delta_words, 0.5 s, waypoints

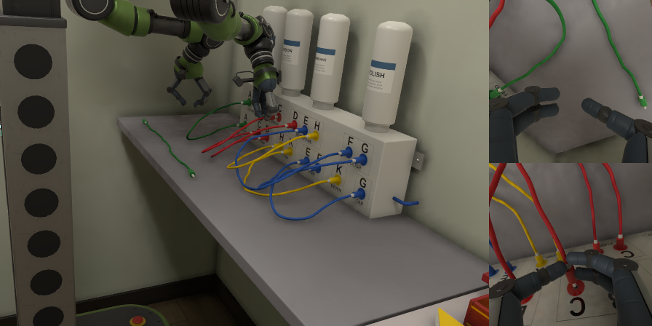R 86 323 1271, 12 99 4, -32 0 95, 3, tips 0 -13 128, 12 4 131, -12 11 131. L -137 342 1444, 9 99 7, -97 7 23, 27, tips 0 23 130, 12 -21 130, -12 -21 131. Base. Camera 436, 3 34 94, 100 -9 0

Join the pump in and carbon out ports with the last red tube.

R right 18 up 1 away 10 tipaway 0 close 3t500505498i500495497m500495497 L right 0 open 1t500500499i500500500m500500499 B500500500
